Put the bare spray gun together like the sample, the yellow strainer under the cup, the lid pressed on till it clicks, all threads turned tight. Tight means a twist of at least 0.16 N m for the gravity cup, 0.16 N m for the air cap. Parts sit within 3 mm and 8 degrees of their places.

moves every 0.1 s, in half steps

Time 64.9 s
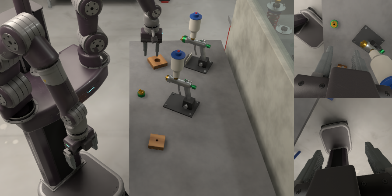C545 R444736410500600500437500422094e418615425 L505729549500600500600500496044e470613530

L471600505500476500500
L473602506500474500500
L473600506502476498500
L474600504502478498500
Re498500500 L473600506502478498500e540584540
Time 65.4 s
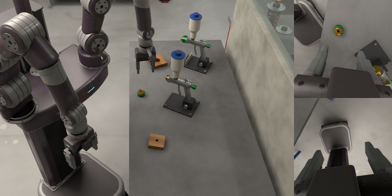C545 R444736410500600500437500422094e418615425 L498756550500600500598500518064e485629542

Re502500500 L475598506500478500500e533588537
L480590504500482500500e535586539
Re504500500 L484578503500486498500e529576533
L488564501502490498500
L492546499502494498500
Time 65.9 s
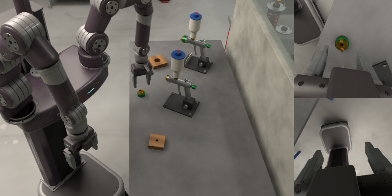C545 R444736411500600500437500422094e418615425 L493779551500600500594500533064e493651551

L496528500
L498514500500498500500
L498504500
hold
hold
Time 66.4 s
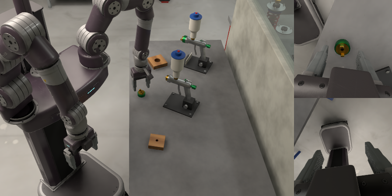C545 R444736411500600500437500422094e418615425 L493783551500600500594500535064e494655552

L498504498
L498512496500502498500
L501524494500504498500
L501532492500506500500
L499534494
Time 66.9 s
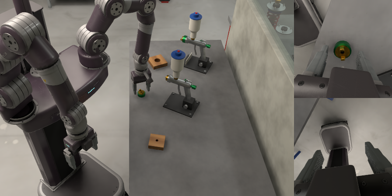C545 R444736410500600500437500422094e418615425 L493789550500600500595500532064e496660552

L498530498
L498522500
L498514500
hold
hold
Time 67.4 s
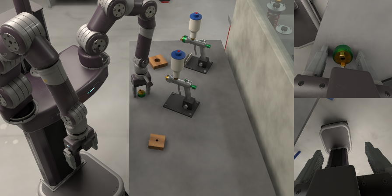C545 R444736411500600500437500422094e418615425 L493794550500600500595500532064e497666553

hold
L500498500500500500468
hold
hold
hold
L498494498
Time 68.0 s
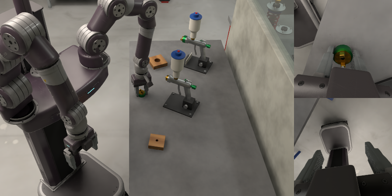C545 R444736410500600500437500422094e418615425 L493794550500600500595500532040e497666553

L496484498
L498472500502504496500
L500462502503512494500
L502460504499518488500
L505460507490522483500
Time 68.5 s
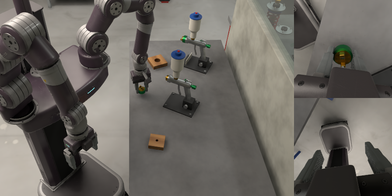C545 R444736410500600500437500422094e418615425 L494787551505600500597495524040e494659553

L509462507486522479500
L509464509486524475500
L511466507489524471500
L511466507489522469500
L513468507489520467500
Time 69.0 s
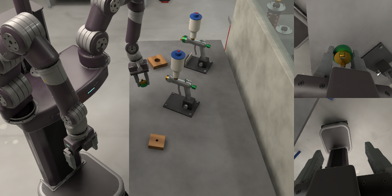C545 R444736411500600500437500422094e418615425 L497777553528595486596473505040e484652565

L513470507491520467500
L515470507493520467500
L516472505493520465500
L516472505493518463500
L516474505495516465500
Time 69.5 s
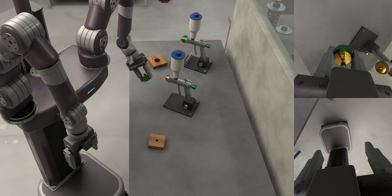C545 R444736411500600500437500422094e418615425 L501770555550583474584447493040e473653576

L516474505495516465500
L516476503495516463500
L516478503498514462500
L516478501498512462500
L516478501500512462500
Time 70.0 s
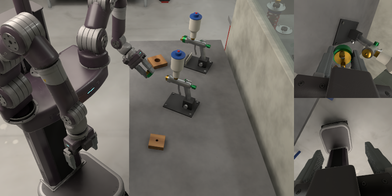C545 R444736411500600500437500422094e418615425 L506764556572559462557420484040e465660583

L516480499500510462500
L516482499500508462500
L516482499500508462500
L516482497502508462500
L514484495502506462500
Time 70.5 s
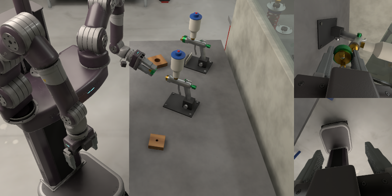C545 R444736411500600500437500422094e418615425 L511759556584531455525405480040e463671586

L514486495502504462500
L514486495502504462500
L513488495503502468500
L509492495502500474500
L507494495502500480500
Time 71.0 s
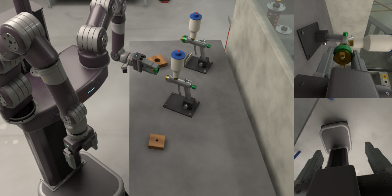C545 R444736411500600500437500422094e418615425 L514756556588505453494403478040e464684587

L505496494501500488500
L502496496501500494500
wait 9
L500498498
hold
hold
hold
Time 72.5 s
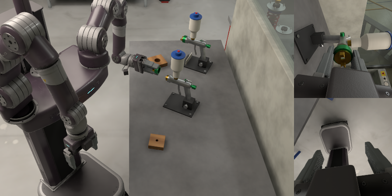C545 R444736411500600500437500422094e418615425 L515756555588500453488403477040e465686586

L501500488
L504500478
L507502467
L510502461
L513502463
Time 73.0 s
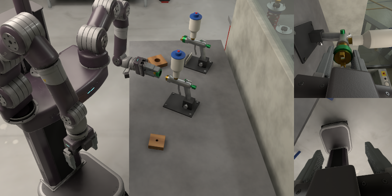C545 R444736411500600500437500422094e418615425 L517756549588500453488403477040e468687585

L519500470
L522498476
L522498482
L519498486
L517498490
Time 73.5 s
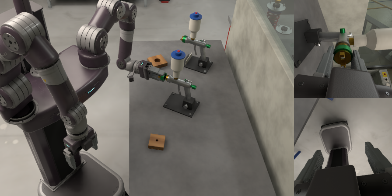C545 R444736411500600500437500422094e418615425 L523757543588500453488403477040e476688581

L515498491
L511498493
L509498493
L505498494
L502496496
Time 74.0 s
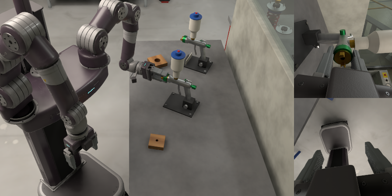C545 R444736411500600500437500422094e418615425 L526757542588500453488403477040e479688579

hold
hold
L500496496513500491500
L501496494532500481500
L501496494561500466500
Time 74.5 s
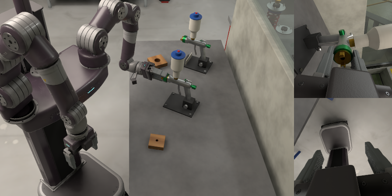C545 R444736411500600499437500422094e418615425 L526757542588500453483407467040e479688579

L501498494585500454500
L501498494595500447500
L501498494600500445500
L500498496602500445500
L500498496600502445500
